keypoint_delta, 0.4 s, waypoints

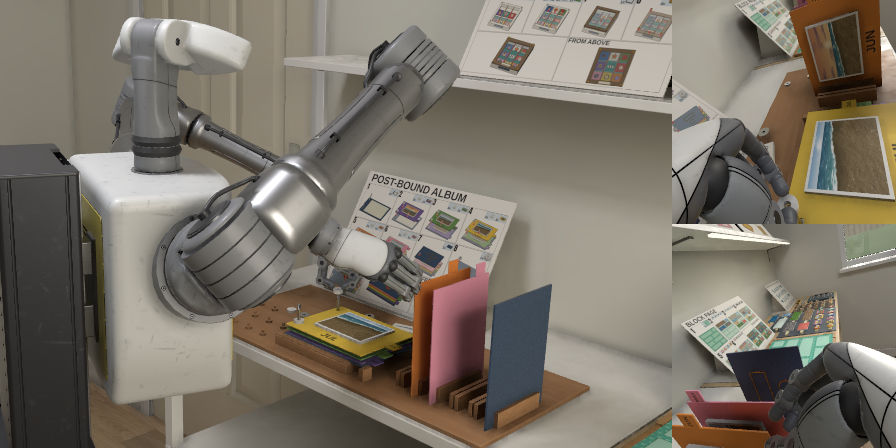R 131 472 1422, 59 65 49, 67 -5 -74, 13, tips 16 36 134, 25 65 135, 6 65 135, -11 66 132. L 22 598 1737, -5 98 -21, -98 0 22, 4, tips 17 -37 123, 19 -65 124, 7 -49 67, -11 -47 61. Base. Camera 697, 1 26 97, 100 -3 0

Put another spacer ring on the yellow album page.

R500500500497500503503500497t500500500m500499501 L500509500504499500495499502t500494498i501506497m500500500r500500500 B500500500
